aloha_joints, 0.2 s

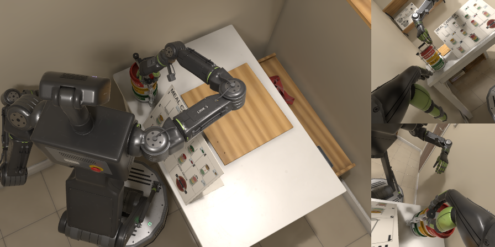R joints 91 43 -102 105 120 -56 -59, 394 -83 226, 0 1 -100, -30 95 1, 20, tips 14 29 124, 24 64 126, 6 64 125, -10 43 56, -22 42 51. L joints -34 12 38 132 86 -85 -66, 233 252 144, 21 -31 -93, -55 75 -37, 96, tips 15 12 123, 21 -106 124, 4 -106 125, -13 -107 122, -28 -104 102. Torso joints 471. Base. Camera -356 -372 1650, 39 6 -92, 24 -97 4
[-0.601, 0.213, 0.665, 2.309, 1.499, -1.481, -1.154, 1.00, 0.015, 0.012, 0.123, 0.021, -0.106, 0.124, 0.004, -0.106, 0.125, -0.013, -0.107, 0.122, -0.028, -0.104, 0.102, 1.583, 0.756, -1.776, 1.824, 2.090, -0.973, -1.034, 0.21, 0.014, 0.029, 0.124, 0.024, 0.064, 0.126, 0.006, 0.064, 0.125, -0.010, 0.043, 0.056, -0.022, 0.042, 0.051, 0.471, 0.000, 0.000, 0.000]

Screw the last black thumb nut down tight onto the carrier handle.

[-0.601, 0.213, 0.664, 2.309, 1.499, -1.481, -1.153, 1.00, 0.015, 0.012, 0.123, 0.021, -0.106, 0.124, 0.004, -0.106, 0.125, -0.013, -0.107, 0.122, -0.028, -0.104, 0.102, 1.583, 0.756, -1.776, 1.824, 2.090, -0.974, -1.035, 0.27, 0.015, 0.026, 0.124, 0.024, 0.068, 0.126, 0.006, 0.068, 0.125, -0.010, 0.043, 0.056, -0.021, 0.042, 0.051, 0.471, 0.000, 0.000, 0.000]
